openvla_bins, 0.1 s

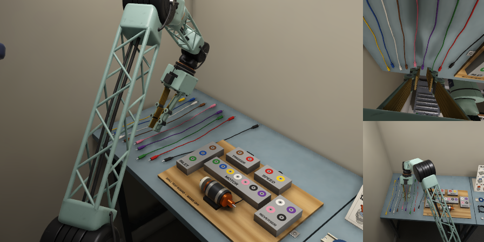R -104 13 1470, -47 88 11, 61 41 -68, 24. Camera 897, -4 -84 -55

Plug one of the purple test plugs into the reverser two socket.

128 128 128 128 128 128 34
